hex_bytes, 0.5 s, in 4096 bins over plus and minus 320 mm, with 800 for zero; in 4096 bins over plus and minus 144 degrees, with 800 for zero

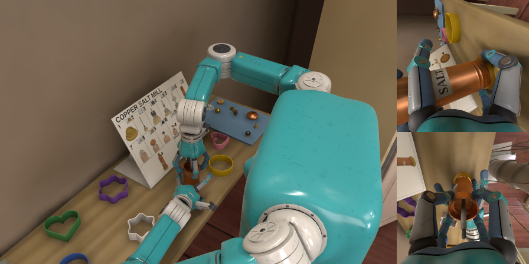R -12 733 753, 0 100 1, 26 1 -96, 46, tips 0 -29 122, 30 0 123, 0 31 123, -29 0 122. L -8 826 762, 22 41 88, 60 65 -46, 109, tips 0 50 122, 73 0 123, 0 -73 123, -51 0 124. Base. Camera 1697, 1 62 79, 100 -1 0

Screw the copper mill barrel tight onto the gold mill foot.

7FC8007FC7FE7FD6F98888007A081387A7FD81F80088081F7877FD81E80080080080080080026F800800800800800800800800800800800800800800800
